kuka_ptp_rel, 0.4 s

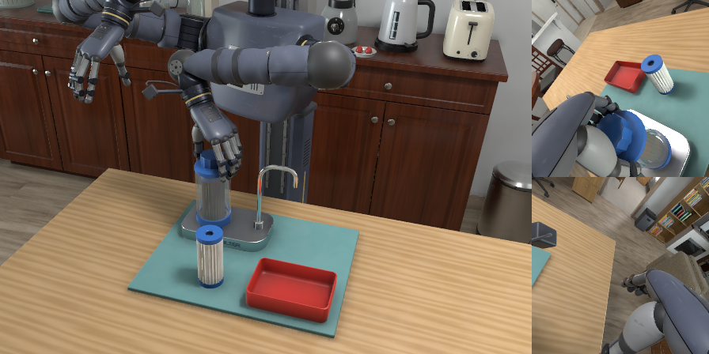R joints 109 36 -76 109 -103 98 -109, 509 -101 311, 0 0 -100, 100 0 0, 96, tips 15 -12 123, 21 106 124, 4 106 125, -13 107 122, -28 104 102. L joints 111 25 -103 111 91 -114 154, 463 146 173, 0 0 -100, -26 -96 0, 72, tips 16 -4 125, 21 -92 125, 4 -92 125, -13 -85 122, -27 -87 109. Torso joints 640. Camera 1267 780 760, -73 -45 -51, -54 84 3

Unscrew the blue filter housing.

R: PTP_REL {A1 0.16, A2 -0.17, A3 0.04, A4 0.01, A5 0.09, A6 0.16, A7 0.13}
L: PTP_REL {A1 8.55, A2 2.26, A3 -7.69, A4 7.73, A5 -4.33, A6 12.30, A7 -14.10}
L: GRIP(86.1)
L: SET_thumb({thumb_x 0.1, thumb_y 15.7, thumb_z -0.6})
L: SET_index({index_x 0.4, index_y -11.0, index_z 0.3})
L: SET_middle({middle_x 0.0, middle_y -10.2, middle_z 0.0})
L: SET_ring({ring_x -0.2, ring_y -9.9, ring_z 0.1})
L: SET_little({little_x -0.2, little_y -10.2, little_z -2.5})
